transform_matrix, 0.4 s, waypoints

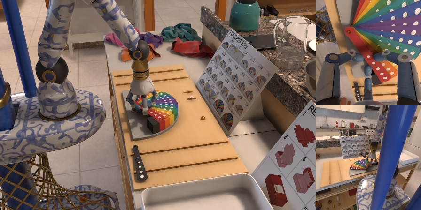R 376 -57 862, 4 3 -100, 85 -52 2, 26, tips 0 -21 132, 20 11 133, -17 8 132. Base. Camera 216 -1170 1573, 16 84 -52, 98 -20 -2
matrix: 0.522 0.852 0.037 0.376 0.852 -0.523 0.028 -0.057 0.043 0.017 -0.999 0.862; gripper: 0.026; thumb: 0.000 -0.021 0.132; index: 0.020 0.011 0.133; middle: -0.017 0.008 0.132
base: 0.000 0.000 0.000

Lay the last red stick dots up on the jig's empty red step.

matrix: 0.522 0.852 0.037 0.374 0.852 -0.523 0.028 -0.058 0.043 0.017 -0.999 0.861; gripper: 0.041; thumb: 0.000 -0.027 0.133; index: 0.024 0.014 0.132; middle: -0.025 0.014 0.132
